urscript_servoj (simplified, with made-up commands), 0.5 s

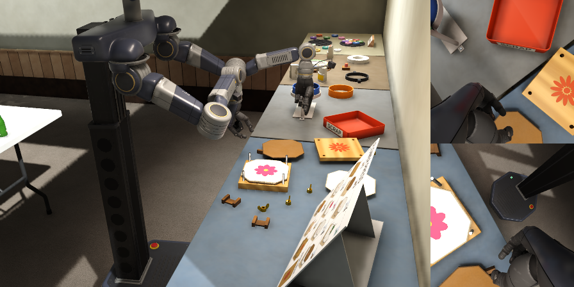R joints 4 65 -80 91 61 -97 -113, 425 47 967, 64 18 -75, -72 -20 -66, 10, tips 15 29 125, 15 65 125, 6 43 74, -10 40 66, -22 39 60. L joints 9 71 -13 32 18 -103 81, 652 203 1002, -10 -67 -74, -11 -73 67, 10, tips 15 -29 124, 15 -65 125, 7 -43 74, -10 -40 66, -21 -39 59. Torso joints 650. Base. Camera 587 -1462 1658, -17 88 -44, 98 17 -5
right: servoj([0.0713, 1.1375, -1.4006, 1.5938, 1.0583, -1.6986, -1.9749])
right: rq_move(229)
right: set_thumb([0.015, 0.029, 0.125])
right: set_index([0.015, 0.065, 0.125])
right: set_middle([0.006, 0.043, 0.074])
right: set_ring([-0.010, 0.040, 0.066])
right: set_little([-0.022, 0.039, 0.060])
left: servoj([0.1498, 1.2307, -0.2223, 0.5664, 0.3086, -1.7991, 1.4100])
left: rq_move(229)
left: set_thumb([0.015, -0.029, 0.124])
left: set_index([0.015, -0.065, 0.125])
left: set_middle([0.007, -0.043, 0.074])
left: set_ring([-0.010, -0.040, 0.066])
left: set_little([-0.021, -0.039, 0.059])
set_torso([0.650])
set_base([0.000, 0.000, 0.0000])

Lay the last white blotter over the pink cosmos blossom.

right: servoj([0.0730, 1.1372, -1.4007, 1.5946, 1.0582, -1.6978, -1.9761])
right: set_thumb([0.015, 0.029, 0.124])
right: set_ring([-0.010, 0.040, 0.065])
right: set_little([-0.021, 0.039, 0.059])
left: servoj([0.1485, 1.2315, -0.2228, 0.5651, 0.3081, -1.7984, 1.4109])
left: rq_move(230)
left: set_middle([0.006, -0.043, 0.073])
set_base([-0.006, -0.004, 0.1353])
